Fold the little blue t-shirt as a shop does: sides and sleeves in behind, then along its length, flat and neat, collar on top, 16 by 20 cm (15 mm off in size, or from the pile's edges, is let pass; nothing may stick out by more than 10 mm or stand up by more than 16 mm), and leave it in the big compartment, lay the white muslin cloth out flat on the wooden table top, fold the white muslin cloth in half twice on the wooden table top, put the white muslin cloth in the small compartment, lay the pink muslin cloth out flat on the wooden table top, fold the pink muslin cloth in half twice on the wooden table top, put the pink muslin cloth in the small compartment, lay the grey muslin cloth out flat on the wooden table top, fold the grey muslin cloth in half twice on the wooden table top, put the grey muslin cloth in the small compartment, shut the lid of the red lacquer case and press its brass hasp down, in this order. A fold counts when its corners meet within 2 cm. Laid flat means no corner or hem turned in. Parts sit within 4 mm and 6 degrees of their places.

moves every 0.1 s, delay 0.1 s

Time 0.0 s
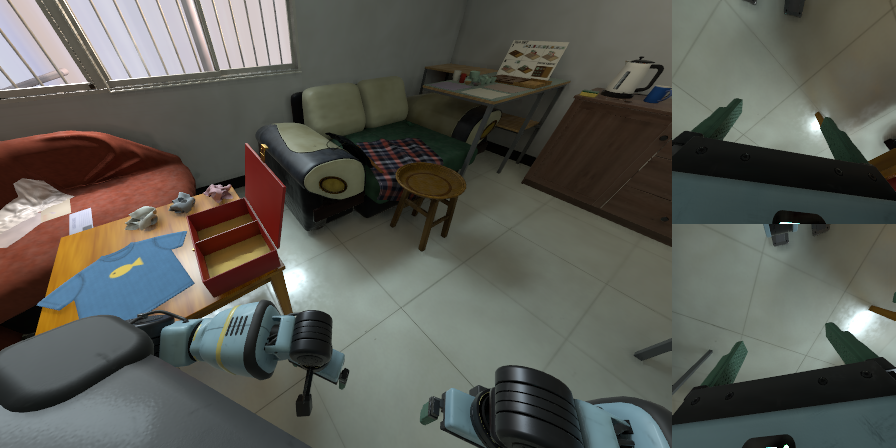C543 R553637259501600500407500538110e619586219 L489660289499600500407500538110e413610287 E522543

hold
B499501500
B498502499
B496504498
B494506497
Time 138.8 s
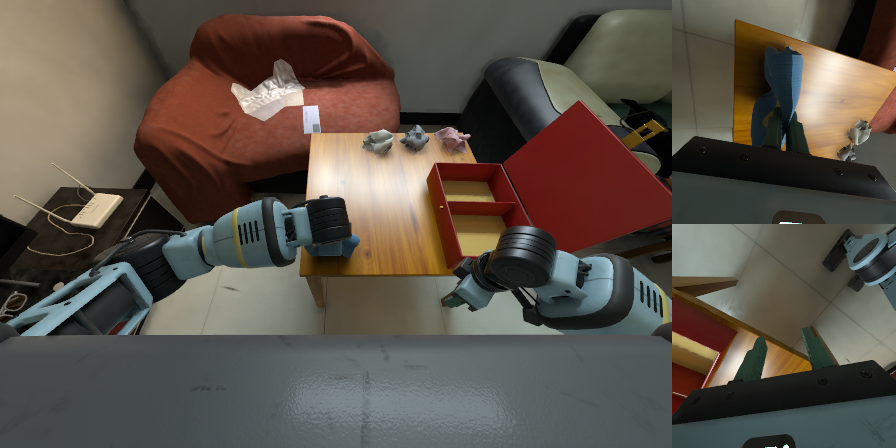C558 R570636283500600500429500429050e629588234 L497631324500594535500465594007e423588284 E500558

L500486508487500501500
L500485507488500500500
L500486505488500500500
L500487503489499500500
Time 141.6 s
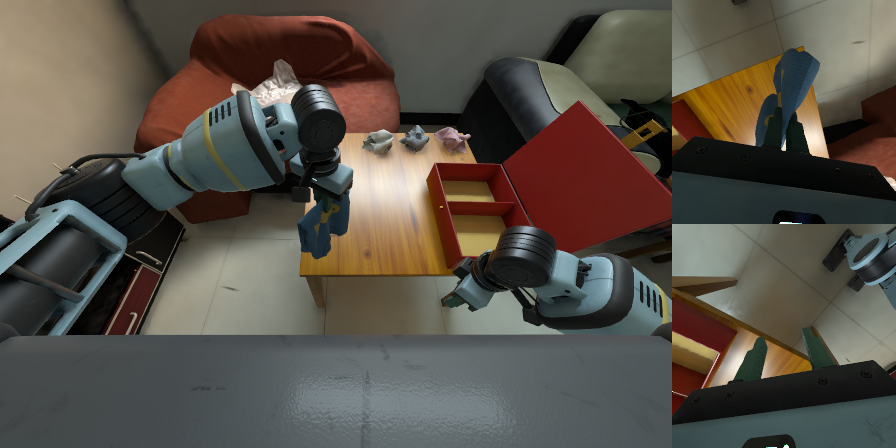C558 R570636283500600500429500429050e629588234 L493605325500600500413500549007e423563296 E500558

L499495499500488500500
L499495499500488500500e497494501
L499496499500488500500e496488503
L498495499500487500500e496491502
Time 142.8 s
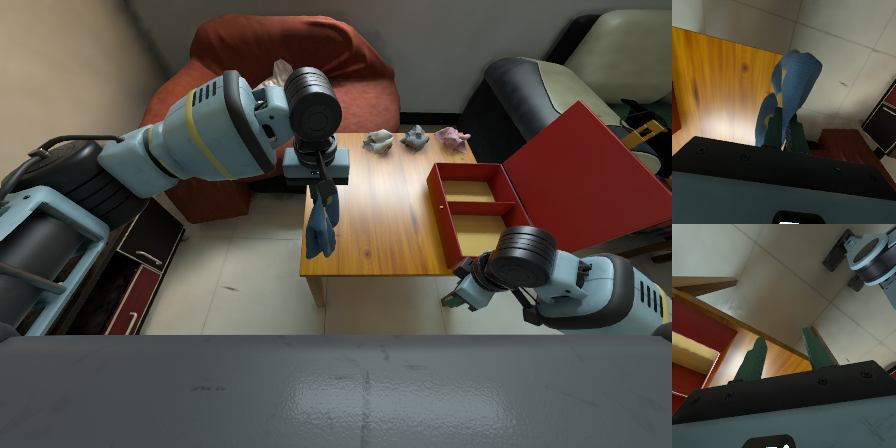C558 R570636283500600500429500429050e629588234 L491600324500600500400500495007e420556297 E500558

L499497499500488500500
L499497499500487500500
L499497499500487500500
L498498500500488500500
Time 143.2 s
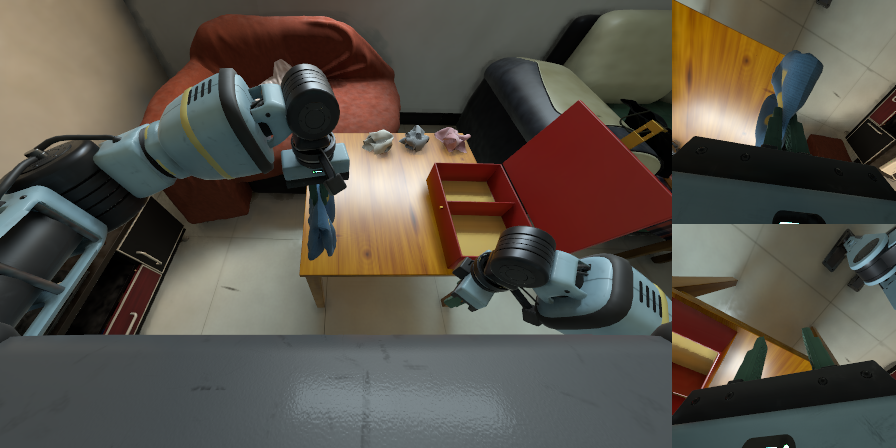C558 R570636283500600500429500429050e629588234 L491599324500600500403500476007e419557297 E500558

L499498500500488500500
L499498499500488500500
L499498498500488500500
L499499499499489500500
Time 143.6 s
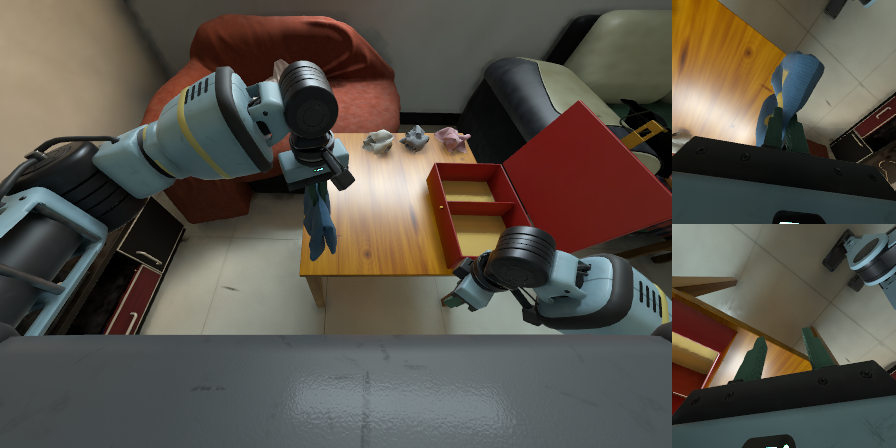C558 R570636283500600500429500429050e629588234 L490598323500600500409500458007e419557297 E500558

L499499500499492500500e498495501
L500499500500495500500
L499499500501497500500
L500500499
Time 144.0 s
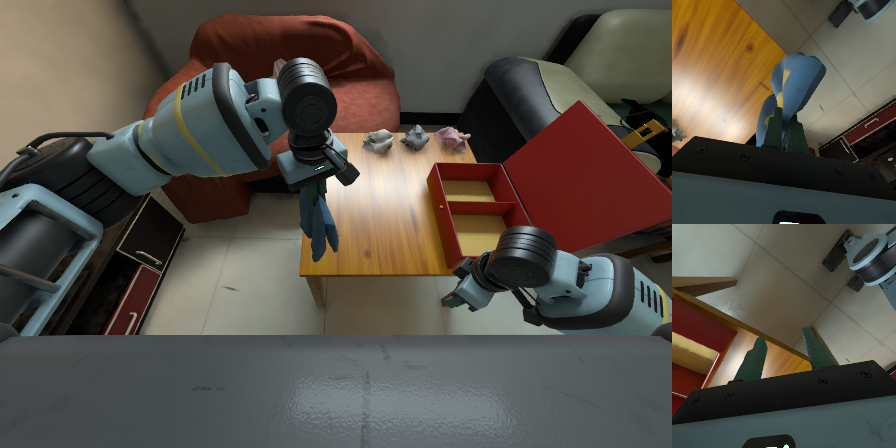C558 R570636283500600500429500429050e629588234 L490597323500600500413500450007e419556297 E500558

hold
hold
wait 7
B502497496
B507492489
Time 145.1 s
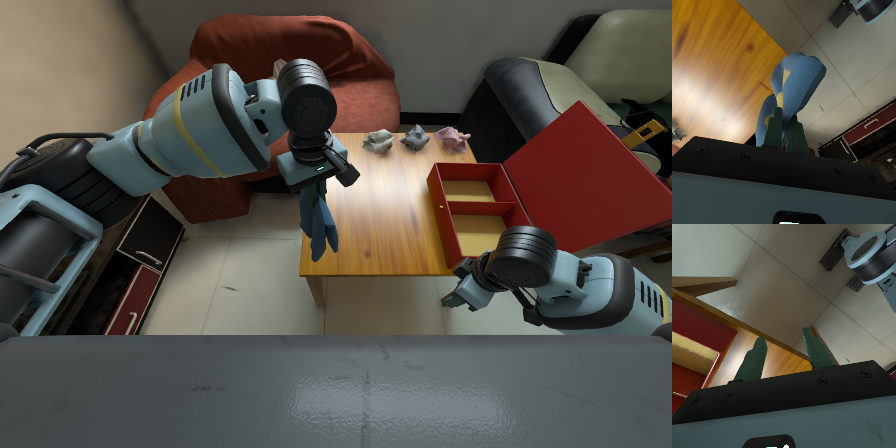C558 R570636283500600500429500429050e629588234 L490597323500600500413500450007e419556297 E500558

L501500501 B511487480
B515481473
B519476466
B523472461
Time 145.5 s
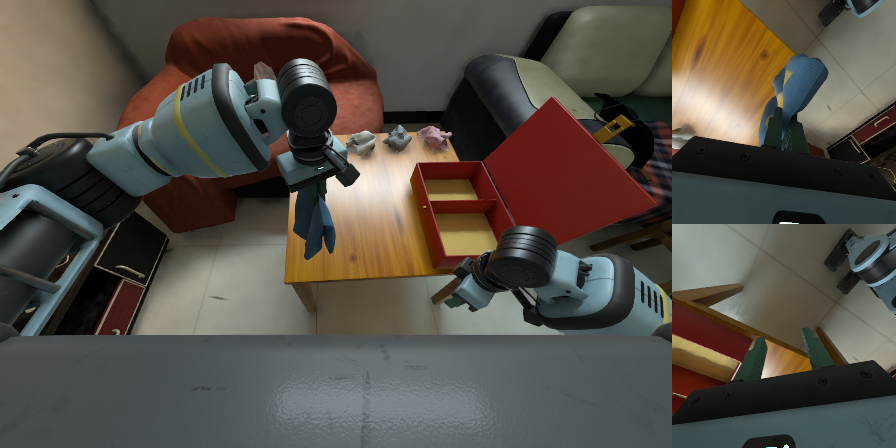C558 R570636283500600500429500429050e629588234 L490597323500600500413500451007e419556297 E500558

B525469456
B527466452
B528464449
B529463447
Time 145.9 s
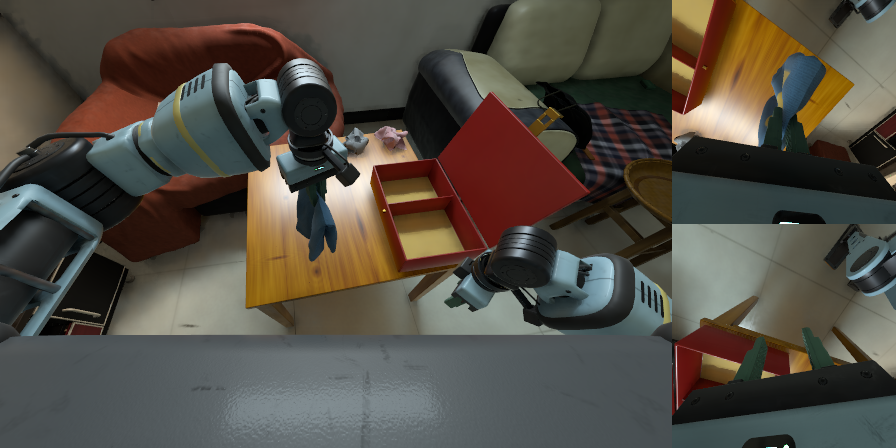C558 R570636283500600500429500429050e629588234 L490597323500600500413500450007e419556297 E500558

B529463447
B529464448
B528465450
B526467454
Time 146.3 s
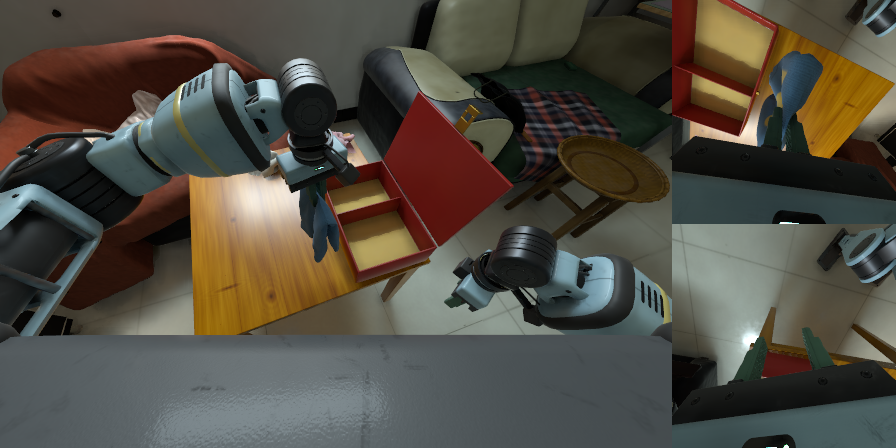C558 R570636283500600500429500429050e629588234 L490597323500600500413500450007e419556297 E500558

B523471459
B520475463
B517479469
B513484477
